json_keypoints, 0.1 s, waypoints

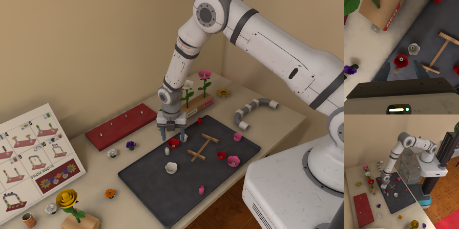R 555 253 777, 1 0 -100, -47 -88 -1, 64. Base. Camera -202 500 1553, 73 -24 -63, -36 -93 -6
{"arm": {"points": [554.1, 252.2, 897.3, 574.6, 289.8, 777.6, 535.2, 215.7, 776.9]}, "base": [0.0, 0.0, 0.000]}

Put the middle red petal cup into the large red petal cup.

{"arm": {"points": [556.7, 253.2, 875.3, 575.1, 287.0, 755.6, 539.9, 220.8, 755.0]}, "base": [-0.1, 0.0, 0.000]}
